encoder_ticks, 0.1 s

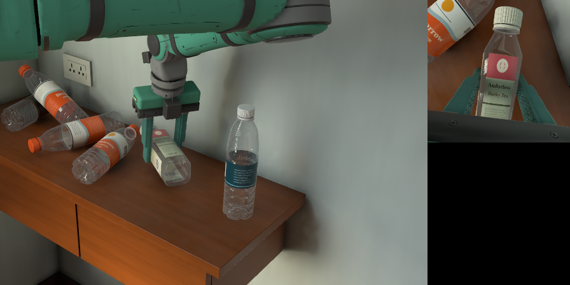R joints -12 90 -114 102 -98 55 12, 353 520 49, -4 20 -98, 97 25 1, 57. Camera 276 -544 614, 16 88 -45, 99 -15 5
1909,3077,755,3206,935,2677,2181,57

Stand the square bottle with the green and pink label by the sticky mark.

1934,3081,761,3239,910,2656,2203,55
